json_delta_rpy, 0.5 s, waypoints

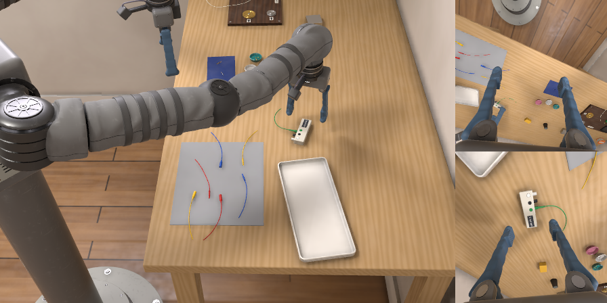R 732 -288 859, 7 5 -100, -50 87 1, 79. L 492 -5 1022, 0 0 -100, 48 88 0, 124. Camera -94 -1005 1872, 41 54 -73, 76 -64 -5

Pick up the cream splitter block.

{"right": {"position": {"x": 0.1, "y": 0.3, "z": -7.1}, "rotation": {"roll": -0.5, "pitch": -0.4, "yaw": 0.0}, "grip": 0.53}, "left": {"position": {"x": 0.1, "y": 0.0, "z": -0.1}}}
